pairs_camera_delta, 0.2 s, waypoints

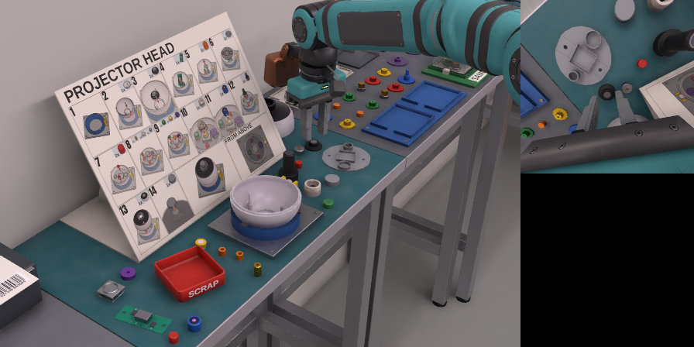R 108 -86 1531, 0 84 54, -82 31 -49, 30. Camera 803, 1 -84 -55

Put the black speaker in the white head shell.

position x=+0 y=+8 z=+7 rotation rx=+0.0 ry=+0.0 rz=+0.0
